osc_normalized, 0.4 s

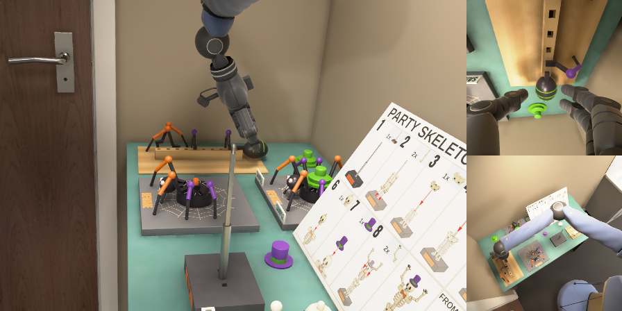R 973 -180 870, 42 -20 -89, 65 75 13, 60, tips 0 -42 176, 15 40 178, -15 40 178. Base. Camera 20 -826 1276, 75 55 -37, 61 -79 8

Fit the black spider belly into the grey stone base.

[0.014, -0.002, -0.031, 0.000, 0.000, 0.000, 0.22, 0.000, 0.000, 0.000, 0.000, 0.000, 0.000, 0.000, 0.000, 0.000, 0.000, 0.000, 0.000]
